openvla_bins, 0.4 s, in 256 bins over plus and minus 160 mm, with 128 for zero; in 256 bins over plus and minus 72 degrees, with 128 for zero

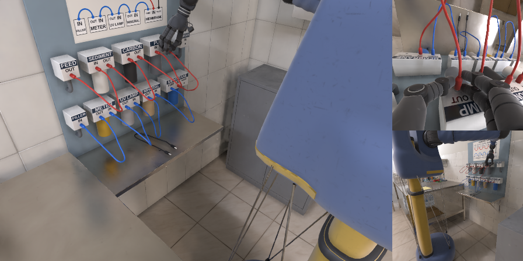R -140 -405 1312, -44 79 44, -55 15 -82, 9, tips 0 -15 176, 15 15 178, -15 16 178. Base. Camera 1644, 4 -82 -57

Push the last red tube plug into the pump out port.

128 128 128 128 128 128 42 128 121 129 128 133 129 128 134 128 128 128 128
